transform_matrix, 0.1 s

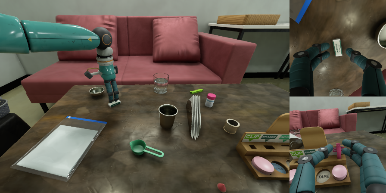R 451 -370 96, 99 16 -1, 16 -99 -3, 20, tips 0 -20 146, 12 18 147, -12 18 146. L 599 279 49, 0 0 -100, 74 67 0, 37, tips 0 28 146, 12 -26 147, -12 -26 147. Base. Head 14 32. Camera 172 21 340, 83 20 -52, 24 -97 0
right matrix: 0.012 0.160 0.987 0.451 -0.024 -0.987 0.160 -0.370 1.000 -0.026 -0.008 0.096; gripper: 0.020; thumb: 0.000 -0.020 0.146; index: 0.012 0.018 0.147; middle: -0.012 0.018 0.146
left matrix: -0.674 0.739 0.001 0.599 0.739 0.674 -0.003 0.279 -0.003 -0.001 -1.000 0.049; gripper: 0.037; thumb: 0.000 0.028 0.146; index: 0.012 -0.026 0.147; middle: -0.012 -0.026 0.147
base: 0.000 0.000 0.000
head: 0.240 0.552

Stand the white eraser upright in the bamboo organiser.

right thumb: 0.000 -0.019 0.146
left matrix: -0.759 0.651 0.002 0.598 0.651 0.759 -0.003 0.280 -0.003 -0.001 -1.000 0.039; gripper: 0.035; thumb: 0.000 0.027 0.146; middle: -0.012 -0.025 0.147
